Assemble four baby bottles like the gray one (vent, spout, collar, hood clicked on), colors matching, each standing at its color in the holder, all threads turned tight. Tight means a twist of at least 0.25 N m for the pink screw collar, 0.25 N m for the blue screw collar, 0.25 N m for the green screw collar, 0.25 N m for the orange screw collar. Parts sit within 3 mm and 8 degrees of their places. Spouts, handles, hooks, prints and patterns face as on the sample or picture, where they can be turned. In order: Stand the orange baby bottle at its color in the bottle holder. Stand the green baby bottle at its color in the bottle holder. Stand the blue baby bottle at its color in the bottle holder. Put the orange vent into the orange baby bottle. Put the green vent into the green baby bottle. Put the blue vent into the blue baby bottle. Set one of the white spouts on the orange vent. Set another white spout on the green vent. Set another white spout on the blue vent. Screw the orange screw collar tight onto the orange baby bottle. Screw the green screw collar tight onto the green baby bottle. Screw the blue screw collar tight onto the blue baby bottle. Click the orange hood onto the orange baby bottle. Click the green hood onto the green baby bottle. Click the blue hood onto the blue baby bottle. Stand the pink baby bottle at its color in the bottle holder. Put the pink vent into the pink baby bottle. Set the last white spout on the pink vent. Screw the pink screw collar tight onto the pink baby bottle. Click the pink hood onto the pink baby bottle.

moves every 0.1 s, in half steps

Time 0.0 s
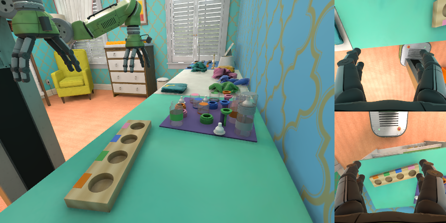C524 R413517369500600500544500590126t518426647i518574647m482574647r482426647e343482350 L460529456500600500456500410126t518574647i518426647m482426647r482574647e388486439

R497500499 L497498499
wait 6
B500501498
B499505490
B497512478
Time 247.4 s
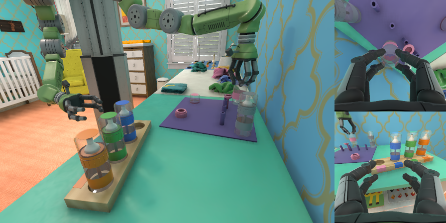C524 R422557392588514455454500411061t519461647i518538646m482538647r482461647e347503479 L573540414501600499463501593020t519517646i518482646m482480646r482519646e504480453

L408472479501496502500t500490497i500515495m500514496r500486495
L388496475501494502500t500490496i500516494m500515495r500485494
L387502473501494502500
L387506473501494502500t499490496
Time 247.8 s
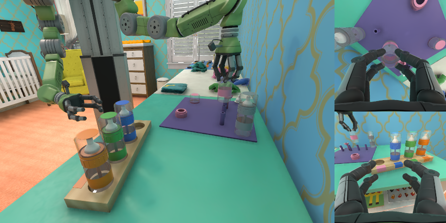C524 R422557392588514455454500411061t519461647i518538646m482538647r482461647e347503479 L552537409501600500460501591019t519517646i518482646m482480646r482519646e490487454

L387506473501494502500r500485495
L386508474501494502500e433524510
L387508473499494503500e437522510
L386510471499494503500
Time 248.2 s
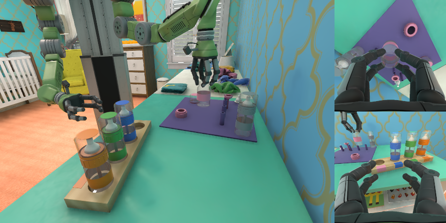C524 R422557392588514455454500411061t519461647i518538646m482538647r482461647e347503479 L529539403502600500456501590019t519517646i518482646m482480646r482519646e475492457

L386510471499494503500
L387510473501494502500
L387510473501492502500
L389510472499492503500
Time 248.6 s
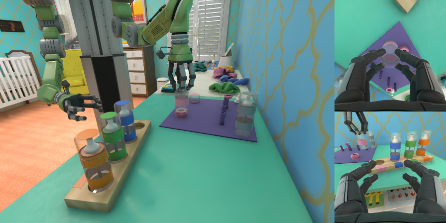C524 R422557392588514455454500411061t519461647i518538646m482538647r482461647e347503479 L506541397502600500452501588019t519517646i518482646m482480646r482519646e463493460

L389510472499494503500
L389508472499494503500e464504507
L390508474499494503500e467506505
L393510474501494502500
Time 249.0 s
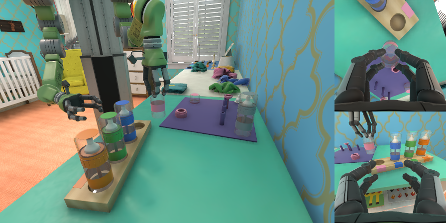C524 R422557392588514455454500411061t519461647i518538646m482538647r482461647e347503479 L483543391501600500448501585019t519517646i518482646m482480646r482519646e455494462

L399508477500494500500
L421506482t499492498i501513496m501512496r501488496
L446502487499498503500t499491497i501514495m501514495r501486495
L472502494499498503500i501515494r501485494
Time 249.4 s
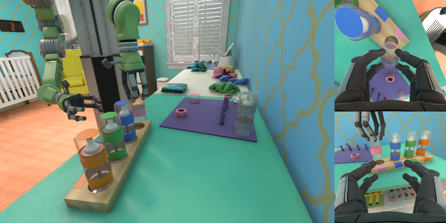C524 R422557392588514455454500411061t519461647i518538646m482538647r482461647e347503479 L468544387501600500445501584019t519517646i518482646m482480646r482519646e451494461

Lt499494498i501510497m501510497r501490497
Li501510497m501510497r501490497
Li501510497m501510497r501490497
Lt500493497i501510496
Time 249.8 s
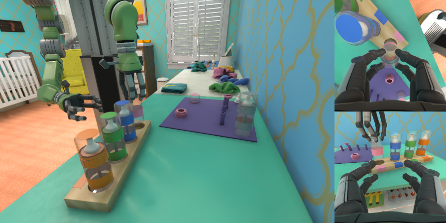C524 R422557392588514455454500411061t519461647i518538646m482538647r482461647e347503479 L466545386500600500445500583020t518517647i518482646m482480646r482519646e450494461

hold
hold
hold
hold
L501500502
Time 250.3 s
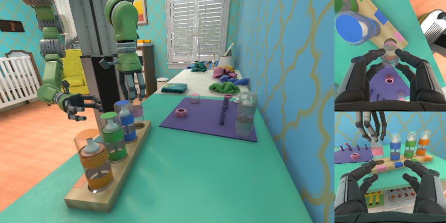C524 R422557392588514455454500411061t519461647i518538646m482538647r482461647e347503479 L466545386500600500445500583019t519517646i518482646m482480646r482519646e450494461

hold
hold
L499498503
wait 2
L497504502
L497512502501500497500
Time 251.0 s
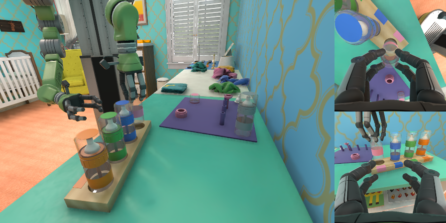C524 R422557392588514455454500411061t519461647i518538646m482538647r482461647e347503479 L466545387500600500445500583019t519517646i518482646m482480646r482519646e450494461

L497522502
L498528501
L499530503
L499526503i501510497m501510496r501490496
